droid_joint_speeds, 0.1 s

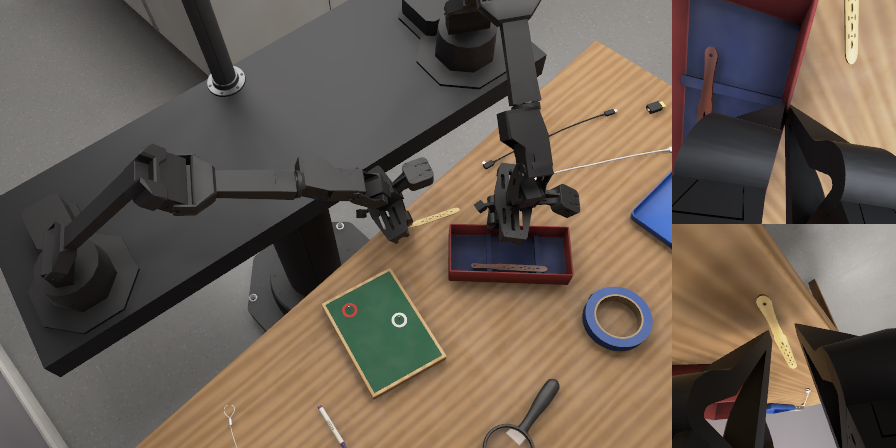R joints 65 50 60 5 43 -13, 317 119 23, 13 44 -89, -97 26 -1, 21. L joints 27 28 93 14 63 71, 435 234 45, -14 -17 -98, -78 62 0, 2. Camera 807 -236 1147, -44 18 -88, 55 83 -10

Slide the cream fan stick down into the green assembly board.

[-0.05, 0.05, 0.06, 0.04, -0.11, -0.04, 0.68, 0.00, 0.00, 0.00, 0.00, 0.00, 0.00, 1.00]
